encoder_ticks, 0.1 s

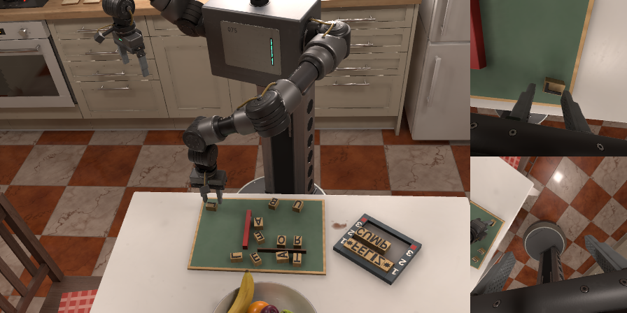R joints 156 42 -125 129 -72 44 -170, 371 -301 1191, 0 0 -100, -34 -94 0, 110. L joints 87 -3 -114 82 -66 1 11, 492 6 809, -1 1 -100, 27 -96 -1, 41. Torso joints 734. Camera 1389 721 1999, -62 -42 -66, -48 87 -10
3826,2526,627,3520,1229,2553,109,110,3043,2017,749,2985,1295,2060,2178,41,734

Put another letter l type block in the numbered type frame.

3826,2525,627,3520,1230,2553,110,110,3038,2005,747,2971,1302,2055,2167,41,734
